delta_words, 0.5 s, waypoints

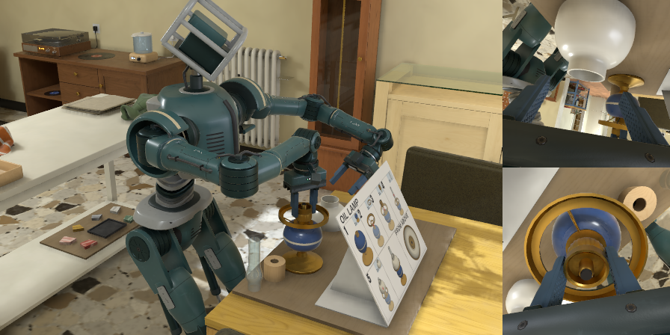R 147 710 1409, 0 100 0, -90 0 -44, 46. L 301 759 1687, -67 62 -40, 51 1 -86, 85. Base. Camera 894, 0 38 92, 100 0 0

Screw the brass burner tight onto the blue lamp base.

R left 1 cw 32 close 4 L right 0 B500500500
